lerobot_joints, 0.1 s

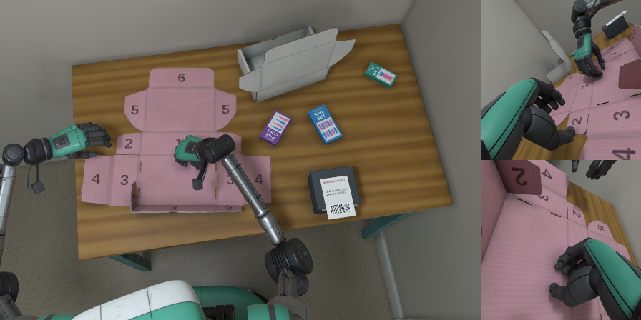R joints 46 14 -34 82 49 -79 -31, 546 -26 819, -3 -6 -100, 43 90 -6, 23, tips 15 28 124, 21 66 125, 4 66 125, -12 66 122, -28 69 109. L joints 47 47 -32 72 116 -66 -73, 581 225 891, 17 -44 -88, -32 82 -48, 41, tips 18 -21 124, 21 -77 125, 4 -77 125, -12 -77 122, -27 -79 109. Torso joints 239. Base. Camera 127 -153 2111, 31 -1 -95, -4 -100 0
{"right_j1.pos": 45.6, "right_j2.pos": 13.8, "right_j3.pos": -34.5, "right_j4.pos": 82.4, "right_j5.pos": 49.2, "right_j6.pos": -78.8, "right_j7.pos": -30.8, "right_grip.pos": 24, "right_thumb_x.pos": 15.0, "right_thumb_y.pos": 28.0, "right_thumb_z.pos": 123.9, "right_index_x.pos": 21.3, "right_index_y.pos": 66.3, "right_index_z.pos": 125.4, "right_middle_x.pos": 4.0, "right_middle_y.pos": 66.1, "right_middle_z.pos": 125.4, "right_ring_x.pos": -12.4, "right_ring_y.pos": 66.1, "right_ring_z.pos": 121.7, "right_little_x.pos": -27.7, "right_little_y.pos": 68.8, "right_little_z.pos": 109.4, "left_j1.pos": 46.8, "left_j2.pos": 46.5, "left_j3.pos": -32.3, "left_j4.pos": 72.4, "left_j5.pos": 115.5, "left_j6.pos": -65.7, "left_j7.pos": -73.4, "left_grip.pos": 43, "left_thumb_x.pos": 17.9, "left_thumb_y.pos": -20.5, "left_thumb_z.pos": 123.9, "left_index_x.pos": 20.9, "left_index_y.pos": -76.8, "left_index_z.pos": 125.1, "left_middle_x.pos": 3.9, "left_middle_y.pos": -76.9, "left_middle_z.pos": 125.0, "left_ring_x.pos": -12.4, "left_ring_y.pos": -77.0, "left_ring_z.pos": 121.6, "left_little_x.pos": -27.4, "left_little_y.pos": -78.7, "left_little_z.pos": 109.2, "t1.pos": 238.6, "forward.pos": 0.0, "left.pos": 0.0, "turn_left.pos": 0.0}

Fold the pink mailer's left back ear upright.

{"right_j1.pos": 45.1, "right_j2.pos": 13.6, "right_j3.pos": -35.8, "right_j4.pos": 80.5, "right_j5.pos": 48.2, "right_j6.pos": -78.9, "right_j7.pos": -31.4, "right_grip.pos": 29, "right_thumb_x.pos": 15.1, "right_thumb_y.pos": 27.9, "right_thumb_z.pos": 123.9, "right_index_x.pos": 23.0, "right_index_y.pos": 77.0, "right_index_z.pos": 128.0, "right_middle_x.pos": 4.0, "right_middle_y.pos": 66.1, "right_middle_z.pos": 125.6, "right_ring_x.pos": -12.4, "right_ring_y.pos": 66.0, "right_ring_z.pos": 121.8, "right_little_x.pos": -27.6, "right_little_y.pos": 68.6, "right_little_z.pos": 109.4, "left_j1.pos": 51.5, "left_j2.pos": 39.6, "left_j3.pos": -34.5, "left_j4.pos": 63.6, "left_j5.pos": 112.1, "left_j6.pos": -64.7, "left_j7.pos": -75.0, "left_grip.pos": 46, "left_thumb_x.pos": 15.6, "left_thumb_y.pos": -17.5, "left_thumb_z.pos": 123.8, "left_index_x.pos": 20.9, "left_index_y.pos": -76.4, "left_index_z.pos": 124.8, "left_middle_x.pos": 3.9, "left_middle_y.pos": -77.0, "left_middle_z.pos": 125.0, "left_ring_x.pos": -12.4, "left_ring_y.pos": -76.9, "left_ring_z.pos": 121.6, "left_little_x.pos": -27.4, "left_little_y.pos": -78.8, "left_little_z.pos": 109.2, "t1.pos": 237.6, "forward.pos": 0.0, "left.pos": 0.1, "turn_left.pos": 0.0}
